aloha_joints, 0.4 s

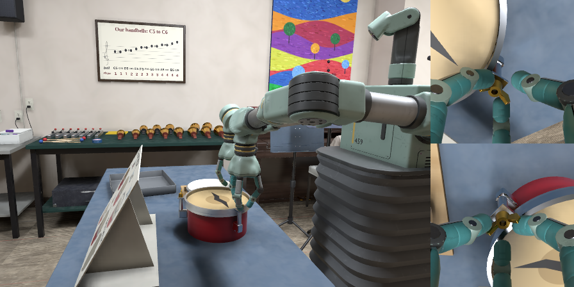R joints 66 54 -64 116 -145 127 130, 438 -281 130, 0 0 -100, 46 89 0, 23, tips 0 -20 146, 15 11 146, -16 9 146. L joints 99 1 -108 89 -106 85 -124, 457 -72 131, 0 0 -100, -100 8 0, 22, tips 0 19 146, 17 -8 147, -17 -11 147. Torso joints 378. Base. Camera 722 730 462, -21 -96 -18, -98 21 2
[1.723, 0.016, -1.887, 1.560, -1.843, 1.492, -2.157, 0.15, 0.000, 0.019, 0.146, 0.017, -0.008, 0.147, -0.017, -0.011, 0.147, 1.156, 0.935, -1.119, 2.019, -2.533, 2.217, 2.272, 0.16, 0.000, -0.020, 0.146, 0.015, 0.011, 0.146, -0.016, 0.009, 0.146, 0.378, 0.000, 0.000, 0.000]

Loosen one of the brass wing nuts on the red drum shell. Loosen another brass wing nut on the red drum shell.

[1.668, 0.005, -1.815, 1.515, -1.932, 1.586, -1.048, 0.16, 0.000, 0.019, 0.147, 0.017, -0.010, 0.147, -0.017, -0.009, 0.146, 1.311, 0.960, -1.336, 2.050, -2.377, 2.034, 1.291, 0.01, 0.000, -0.011, 0.143, 0.007, 0.004, 0.142, -0.006, 0.004, 0.141, 0.378, 0.000, 0.000, 0.000]
